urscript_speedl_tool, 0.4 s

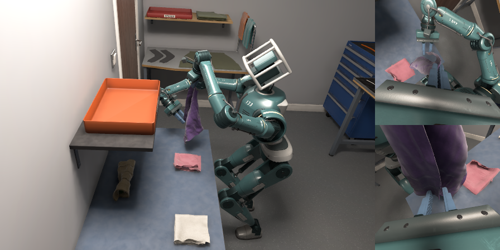R 32 882 1355, 71 58 -40, -49 0 -87, 25. L 70 627 1307, -12 89 44, 68 -25 69, 3. Base. Camera 1028, 3 56 83, 100 -6 0

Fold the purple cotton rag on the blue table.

speedl(in_tool([0.000, 0.000, 0.000, 0.00, 0.00, 0.00]), a=5) # right
rq_move(215) # right
speedl(in_tool([0.000, 0.000, 0.000, 0.00, 0.00, 0.00]), a=5) # left
rq_move(241) # left
set_base([0.000, 0.000, 0.000])
